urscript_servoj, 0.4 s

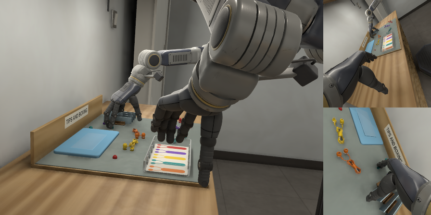R joints 43 77 -94 77 78 -53 -6, 581 -180 33, -5 -13 -99, 76 64 -12, 96, tips 15 -12 123, 24 106 124, 7 106 125, -10 40 66, -21 39 60. L joints 15 107 113 90 -95 -115 -165, 349 393 145, 8 -18 -98, -40 89 -20, 96, tips 15 12 123, 21 -106 124, 4 -106 125, -13 -107 122, -28 -104 102. Torso joints 509. Base. Camera 352 852 313, 10 -97 -21, -99 -11 8
servoj([0.7558, 1.3504, -1.6402, 1.3507, 1.3575, -0.9291, -0.1118]) # right
rq_move(0) # right
set_thumb([0.015, -0.012, 0.123]) # right
set_index([0.024, 0.106, 0.124]) # right
set_middle([0.007, 0.106, 0.125]) # right
set_ring([-0.010, 0.040, 0.066]) # right
set_little([-0.021, 0.039, 0.060]) # right
servoj([0.2701, 1.8648, 1.9660, 1.5790, -1.6645, -2.0128, -2.8717]) # left
rq_move(0) # left
set_thumb([0.015, 0.012, 0.123]) # left
set_index([0.021, -0.106, 0.124]) # left
set_middle([0.004, -0.106, 0.125]) # left
set_ring([-0.013, -0.107, 0.122]) # left
set_little([-0.028, -0.104, 0.102]) # left
set_torso([0.509])
set_base([0.000, 0.000, 0.0000])

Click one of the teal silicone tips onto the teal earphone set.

servoj([0.7490, 1.3853, -1.6159, 1.3576, 1.3842, -0.9634, -0.1054]) # right
set_little([-0.021, 0.040, 0.060]) # right
servoj([0.2693, 1.8660, 1.9651, 1.5797, -1.6650, -2.0132, -2.8714]) # left
